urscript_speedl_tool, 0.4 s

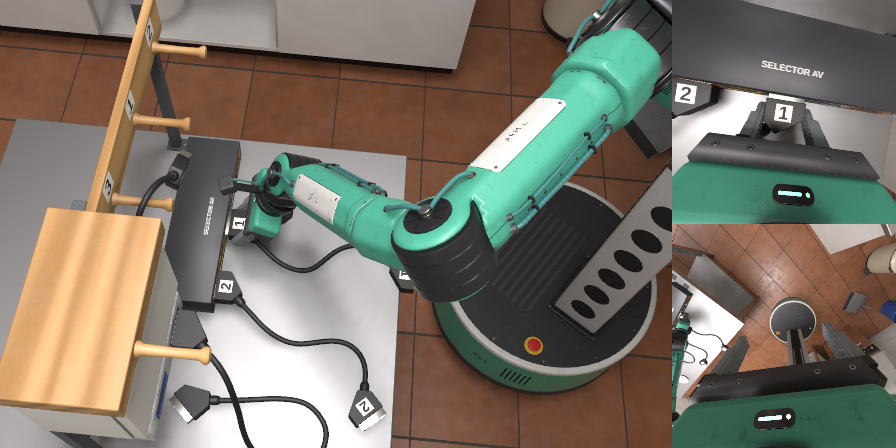R 249 661 1109, 0 100 0, 65 0 76, 110. L -121 1178 599, -48 87 4, 9 0 100, 52. Camera 1209, 3 89 46, 100 -4 0

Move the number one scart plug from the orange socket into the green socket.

speedl(in_tool([0.001, 0.000, 0.000, 0.00, 0.00, 0.00]), a=5) # right
rq_move(0) # right
speedl(in_tool([0.018, 0.002, 0.009, 0.00, 0.02, 0.00]), a=5) # left
rq_move(158) # left
